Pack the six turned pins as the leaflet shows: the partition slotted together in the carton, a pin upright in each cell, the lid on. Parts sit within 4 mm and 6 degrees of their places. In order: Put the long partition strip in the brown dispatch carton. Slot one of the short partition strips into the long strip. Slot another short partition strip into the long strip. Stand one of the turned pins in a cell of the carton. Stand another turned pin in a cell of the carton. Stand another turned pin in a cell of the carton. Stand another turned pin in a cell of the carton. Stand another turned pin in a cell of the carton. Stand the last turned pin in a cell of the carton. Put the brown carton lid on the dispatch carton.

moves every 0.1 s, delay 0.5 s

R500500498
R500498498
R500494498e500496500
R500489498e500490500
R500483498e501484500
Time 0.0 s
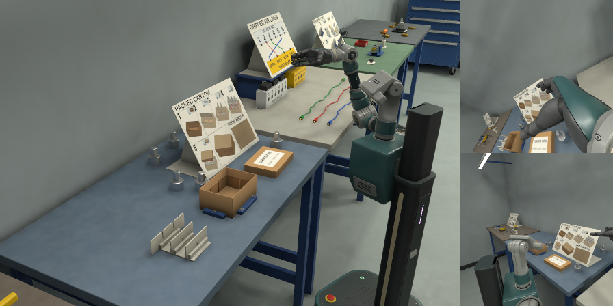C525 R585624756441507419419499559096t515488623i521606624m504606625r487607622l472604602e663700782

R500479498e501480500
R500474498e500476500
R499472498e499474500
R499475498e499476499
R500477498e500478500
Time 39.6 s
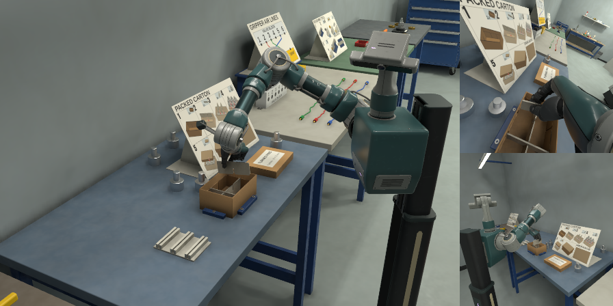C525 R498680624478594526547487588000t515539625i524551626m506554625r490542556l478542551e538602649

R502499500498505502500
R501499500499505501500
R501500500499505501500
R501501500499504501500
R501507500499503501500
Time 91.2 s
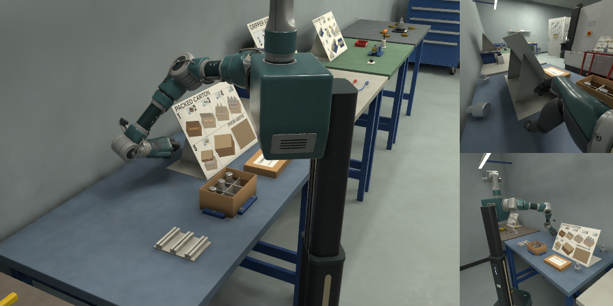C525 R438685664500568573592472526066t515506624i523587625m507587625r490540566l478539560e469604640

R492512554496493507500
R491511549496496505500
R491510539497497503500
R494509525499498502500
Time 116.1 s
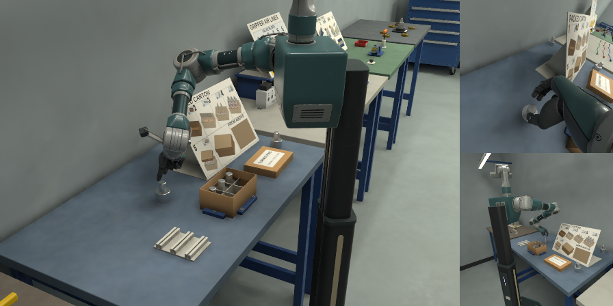C525 R443685618464593506516499599036t515522625i524572626m506572625r490540566l479539559e470605660

R494500481 B493484499
R494500481500499500500 B493484498
R494499483 B492484498
R495499483 B493485498
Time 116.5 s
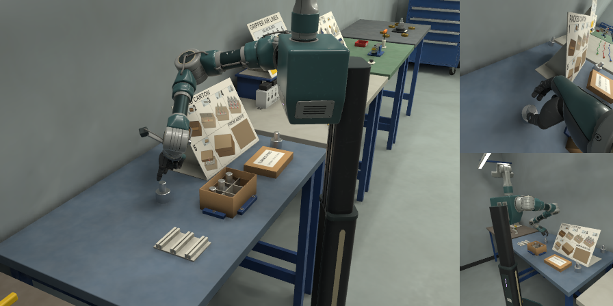C525 R443685618464593506516499599036t515522625i524572626m506572625r490540566l479539559e471606660

R495499483 B493485499
R495500483 B493486499
R495500484500499501500 B493486499
R495499484 B494487498
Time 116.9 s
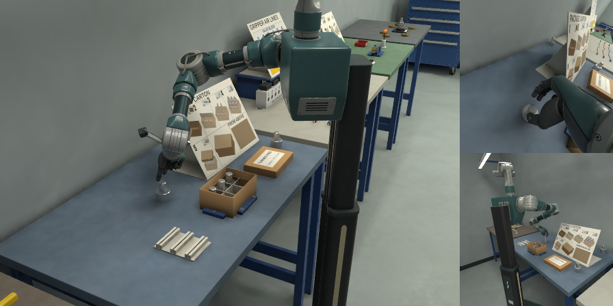C525 R443685618464593506516499599036t515522625i524572626m506572625r490540566l479539559e473607661

R495499485 B494487498
R495500485 B494488499
R496500486 B494488499
R497499486 B495488499
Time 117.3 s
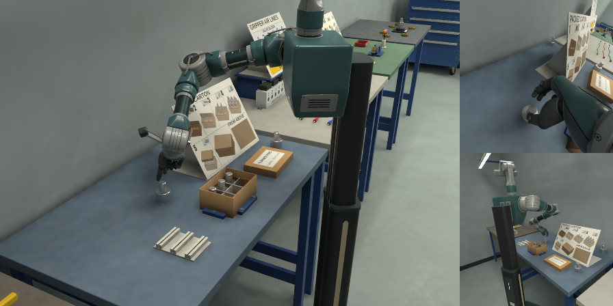C525 R443685618464593506516499599036t515522625i524572626m506572625r490540566l479539559e475608660

R496499487 B495489499
R496499488 B495490499
R496499488 B495490499
R497499488500499500500 B496490499
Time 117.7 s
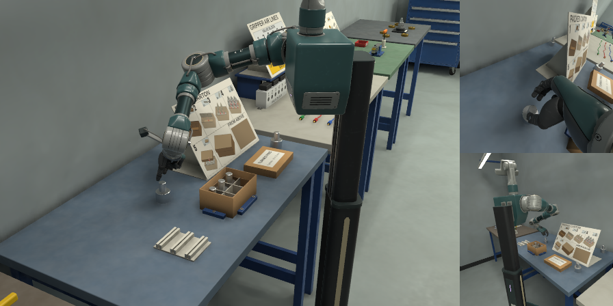C525 R443685618464593506515499599036t515522625i524572626m506572625r490540566l479539559e477609660

R497500490 B496491499
R497500491 B496492499
R498500491 B496493499
R499499491 B497493500
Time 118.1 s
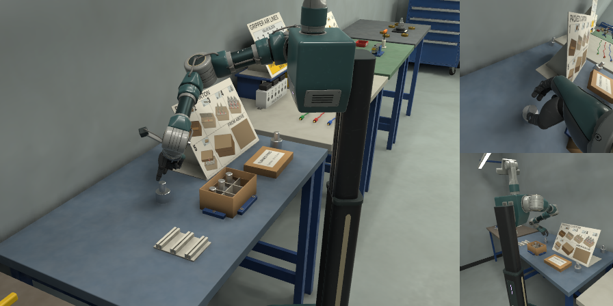C525 R443685618464593506516499599036t515522625i524572626m506572625r490540566l479539559e479609660

R498499492 B497494499
R498499493 B498494499
R499500494 B498495499
R500500495 B498496500
